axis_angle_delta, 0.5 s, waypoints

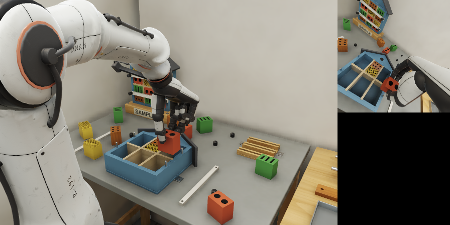R 453 214 985, -10 -2 -99, 97 20 -10, 36, tips 21 38 176, 33 95 178, 8 95 177, -14 60 80, -31 60 73. Base. Camera -73 -354 1384, 63 67 -39, 73 -69 -2

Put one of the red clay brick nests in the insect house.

position: -5.1 1.8 -2.5; rotation: 0.19 0.89 -0.41 1.2; gripper: 2.1; thumb: 0.1 1.3 -0.3; index: -0.1 -0.7 -0.2; middle: 0.0 -0.6 -0.2; ring: 0.0 0.0 0.0; little: 0.1 0.0 0.0
base: 0.0 0.0 0.0
